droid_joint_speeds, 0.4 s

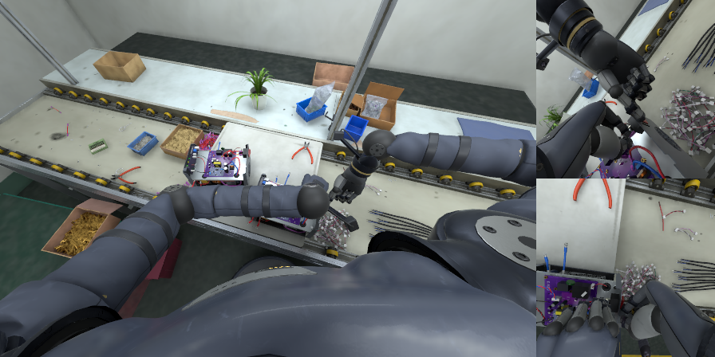R joints 62 82 -90 126 91 -68 102, 291 -249 201, -43 72 -55, 24 -49 -84, 0, tips 11 43 122, 19 52 126, 6 44 68, -10 42 60, -21 40 55. L joints 51 -8 -93 103 17 -88 57, 320 -208 183, 9 9 -99, -69 72 0, 0, tips 12 -40 124, 17 -54 126, 6 -45 63, -10 -43 56, -22 -42 51. Torso joints 760. Base. Head -13 60. Camera 115 -16 730, 49 -11 -86, -23 -97 0

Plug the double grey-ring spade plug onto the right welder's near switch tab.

[0.00, 0.01, 0.00, 0.00, 0.00, 0.00, -0.01, 1.00, 0.000, 0.000, 0.000, 0.000, 0.000, 0.000, 0.000, 0.000, 0.000, 0.000, 0.000, 0.000, 0.000, 0.000, 0.000, 0.00, 0.00, 0.00, -0.01, 0.00, 0.01, 0.00, 1.00, -0.002, 0.013, 0.007, -0.002, -0.014, 0.010, 0.000, 0.000, 0.000, 0.000, 0.000, 0.000, 0.000, 0.000, 0.000, 0.000, 0.000, 0.000, 0.000, 0.00, 0.00]
